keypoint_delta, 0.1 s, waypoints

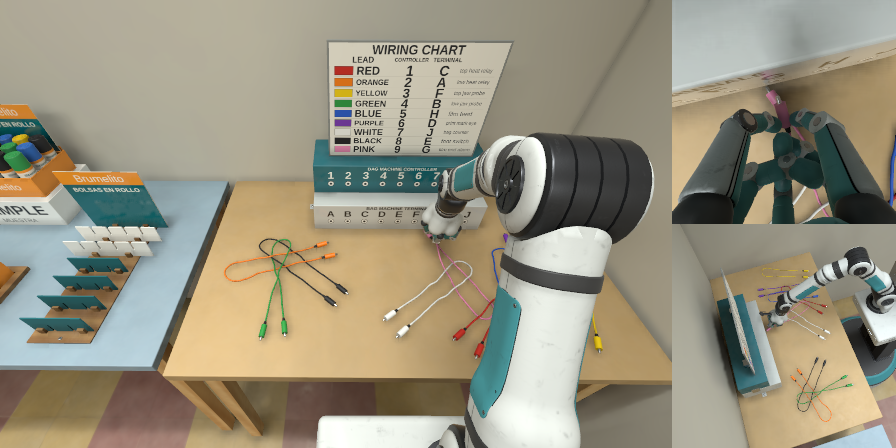R 290 674 623, 6 96 27, 39 22 -89, 8, tips 0 -18 144, 23 -7 150, 2 0 129, 9 -14 113, 21 7 89. Base. Head 0 45. Camera 1557, 0 71 71, 100 0 0

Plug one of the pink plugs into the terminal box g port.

R500500500499500503503502495t500501499i497499499m495497495r503498495l499500504 B500500500 E498502
